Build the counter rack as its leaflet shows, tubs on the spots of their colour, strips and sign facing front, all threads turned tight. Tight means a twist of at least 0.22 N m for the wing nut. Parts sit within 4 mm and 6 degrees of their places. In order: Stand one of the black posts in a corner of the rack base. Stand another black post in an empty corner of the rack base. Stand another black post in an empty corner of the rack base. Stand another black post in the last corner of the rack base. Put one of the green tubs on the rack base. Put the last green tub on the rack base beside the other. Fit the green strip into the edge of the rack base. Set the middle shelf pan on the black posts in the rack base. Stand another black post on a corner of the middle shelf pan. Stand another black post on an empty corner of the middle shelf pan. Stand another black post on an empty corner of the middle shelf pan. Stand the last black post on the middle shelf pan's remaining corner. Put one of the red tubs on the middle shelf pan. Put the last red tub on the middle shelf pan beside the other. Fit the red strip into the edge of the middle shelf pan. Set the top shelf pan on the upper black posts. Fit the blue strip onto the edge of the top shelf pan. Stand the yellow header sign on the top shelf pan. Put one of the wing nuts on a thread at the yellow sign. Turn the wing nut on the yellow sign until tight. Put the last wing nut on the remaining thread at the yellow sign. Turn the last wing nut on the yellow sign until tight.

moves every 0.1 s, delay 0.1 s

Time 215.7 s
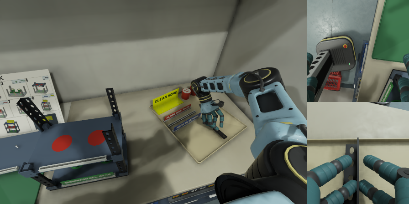C544 R579641354538571441416500446014t519485631i519515631m481507628r481493628e577561325 L379594234508600503462500593112t519567631i519434631m481434631r481566631e394554160 E468544

R461436496508493505500
R450433496509491507500
R444432495510490508500
R441432495511489509500
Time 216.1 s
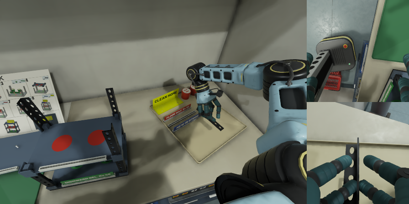C544 R567622354538578451420501440014t519485631i519515631m481507628r481493628e585552322 L379594235508600503462500593112t519567631i519434631m481434631r481566631e394554160 E468544

R440434494511489510500
R438436492511489511500e493478502
R436438490511488511500e487476505
R434441488511488512500e483474506
